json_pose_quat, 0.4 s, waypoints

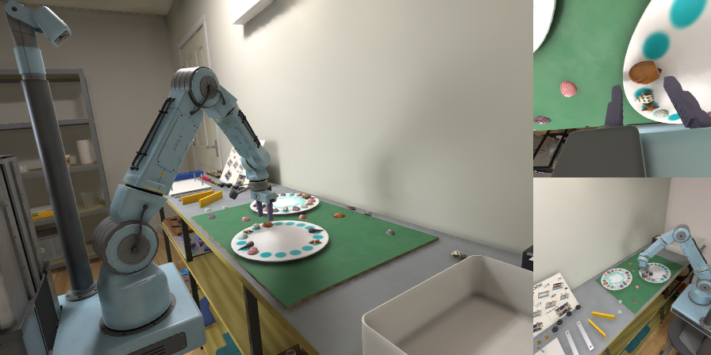R 492 175 898, 0 0 -100, 7 -100 0, 53. Camera 58 -699 1221, 46 86 -20, 87 -49 -9
{"arm": {"position": [0.492, 0.175, 0.898], "rotation": [0.001, 0.999, 0.035, 0.000], "gripper": 0.053}}

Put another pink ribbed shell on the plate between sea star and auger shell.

{"arm": {"position": [0.477, 0.238, 0.904], "rotation": [0.001, 0.966, 0.260, 0.000], "gripper": 0.037}}
